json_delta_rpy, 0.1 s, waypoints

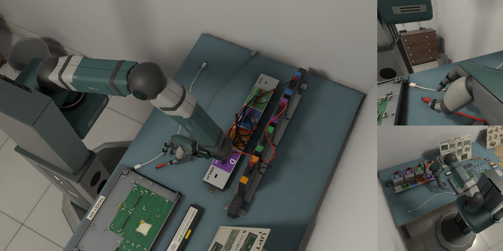R 70 -339 45, -59 39 -71, 60 80 -5, 13, tips 15 27 124, 15 66 126, 6 44 75. Base. Camera -350 -760 1431, 36 27 -89, 47 -88 -7

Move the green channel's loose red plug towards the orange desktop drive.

{"arm": {"position": {"x": -19.3, "y": 13.4, "z": -30.3}, "rotation": {"roll": 2.7, "pitch": -2.7, "yaw": -0.8}, "grip": 0.12, "thumb": {"thumb_x": 0.2, "thumb_y": 0.1, "thumb_z": 0.6}, "index": {"index_x": 0.0, "index_y": -1.0, "index_z": 0.0}, "middle": {"middle_x": 0.0, "middle_y": -0.1, "middle_z": 0.0}}, "base": {"forward": 0.3, "left": 0.0, "turn_left": 0.0}}
